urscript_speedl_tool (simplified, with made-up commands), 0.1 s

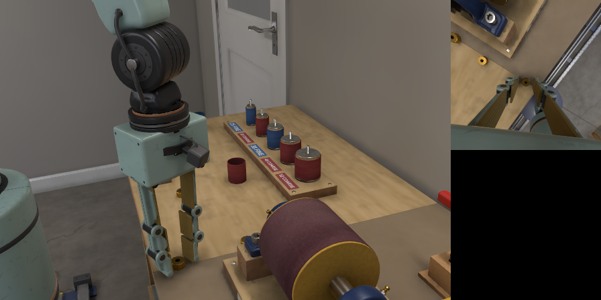R -112 472 637, 0 100 0, -74 0 -67, 41. Base. Camera 1300, -3 41 91, 100 6 0

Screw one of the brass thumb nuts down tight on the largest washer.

speedl(in_tool([0.000, 0.000, 0.000, 0.00, 0.00, 0.00]), a=5)
rq_move(195)
set_base([0.000, 0.000, 0.00])
